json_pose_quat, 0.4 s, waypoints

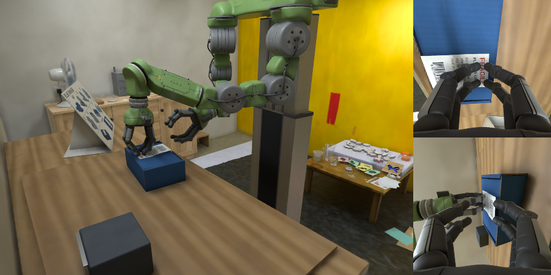R 439 24 138, 95 -1 -31, -31 0 -95, 42, tips 19 -29 146, 18 29 146, -18 29 147, -18 -29 147. L 574 48 101, 9 0 -100, 100 2 9, 4, tips 18 10 147, 18 -10 147, -18 -10 147, -18 10 146. Base. Camera 784 884 442, -46 -82 -34, -87 50 -2
{"right": {"position": [0.439, 0.024, 0.138], "rotation": [0.410, -0.571, 0.575, -0.419], "gripper": 0.042, "thumb": [0.019, -0.029, 0.146], "index": [0.018, 0.029, 0.146], "middle": [-0.018, 0.029, 0.147], "ring": [-0.018, -0.029, 0.147]}, "left": {"position": [0.574, 0.048, 0.101], "rotation": [0.031, 0.701, 0.712, 0.034], "gripper": 0.004, "thumb": [0.018, 0.010, 0.147], "index": [0.018, -0.010, 0.147], "middle": [-0.018, -0.010, 0.147], "ring": [-0.018, 0.010, 0.146]}, "base": [0.000, 0.000, 0.000]}

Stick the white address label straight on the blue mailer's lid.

{"right": {"position": [0.430, -0.052, 0.148], "rotation": [0.384, -0.590, 0.595, -0.388], "thumb": [0.019, -0.030, 0.146], "ring": [-0.018, -0.030, 0.147]}, "left": {"position": [0.538, 0.045, 0.106], "rotation": [0.031, 0.704, 0.709, 0.032], "gripper": 0.009, "thumb": [0.018, 0.011, 0.147], "index": [0.018, -0.013, 0.147], "middle": [-0.018, -0.015, 0.148], "ring": [-0.018, 0.011, 0.147]}, "base": [0.000, 0.000, 0.001]}
